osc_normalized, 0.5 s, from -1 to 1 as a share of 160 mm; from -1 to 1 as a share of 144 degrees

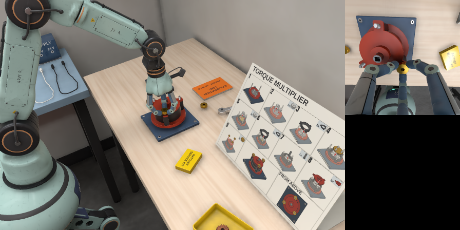R 418 -41 100, 1 0 -100, -47 -88 0, 20, tips 0 -18 146, 17 8 146, -15 10 146. Base. Camera 122 -908 791, 27 74 -62, 89 -44 -14

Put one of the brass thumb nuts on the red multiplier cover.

[0.000, 0.002, -0.001, 0.001, 0.001, -0.348, 0.91, 0.000, -0.098, 0.057, 0.132, 0.071, 0.101, -0.120, 0.071, 0.096, 0.000, 0.000, 0.000]
